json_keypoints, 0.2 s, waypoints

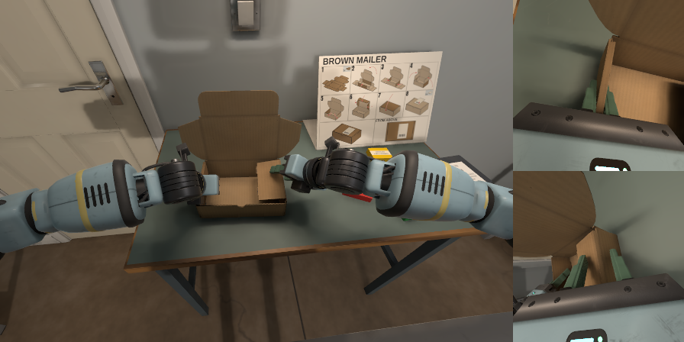R 569 -120 75, 63 42 -65, -6 -81 -58, 42. L 581 99 27, 59 -4 -81, -7 -100 0, 9. Base. Head -6 47. Camera 187 -9 504, 68 -7 -73, -11 -99 0
{"right": {"points": [493.1, -170.1, 153.0, 570.9, -94.6, 93.1, 567.4, -144.6, 57.2]}, "left": {"points": [510.9, 104.6, 124.2, 580.4, 84.9, 27.4, 582.4, 113.6, 27.3]}, "base": [0.0, 0.0, 0.000], "head": [-0.108, 0.820]}

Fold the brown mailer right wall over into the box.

{"right": {"points": [497.8, -112.2, 135.8, 572.4, -79.2, 42.6, 568.0, -140.1, 37.7]}, "left": {"points": [510.7, 106.0, 119.6, 581.5, 89.7, 23.5, 582.7, 109.7, 23.1]}, "base": [-0.4, -0.7, 0.000]}
